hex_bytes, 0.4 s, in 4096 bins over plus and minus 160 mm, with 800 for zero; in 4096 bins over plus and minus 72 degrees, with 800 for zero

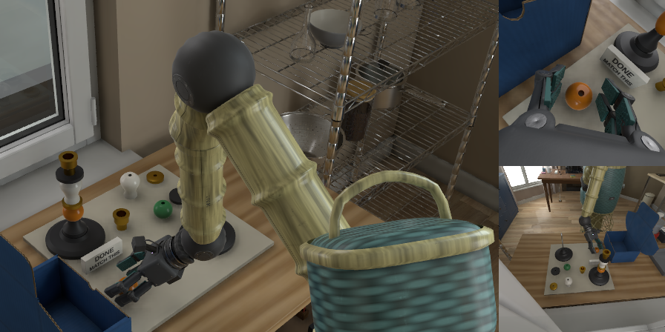R -178 1145 1094, -70 71 13, 18 0 98, 66. Camera 1191, 4 60 80, 100 -7 0

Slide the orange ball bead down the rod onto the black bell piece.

7FE7FF80A802803803C4C
